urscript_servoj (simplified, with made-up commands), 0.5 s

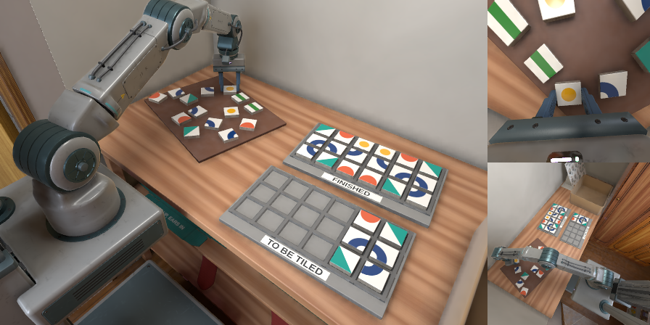R joints -10 65 11 51 -11 66 -21, 728 171 847, -1 -1 -100, -65 76 0, 47. Torso joints 506. Base. Camera -75 -561 1456, 57 47 -67, 64 -77 0
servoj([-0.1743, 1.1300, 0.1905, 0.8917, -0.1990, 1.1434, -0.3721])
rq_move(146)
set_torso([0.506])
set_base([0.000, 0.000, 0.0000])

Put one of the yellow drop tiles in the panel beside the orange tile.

servoj([-0.1531, 1.0675, 0.1984, 0.9391, -0.1995, 1.1602, -0.4072])
rq_move(169)
set_base([0.000, 0.000, -0.0001])
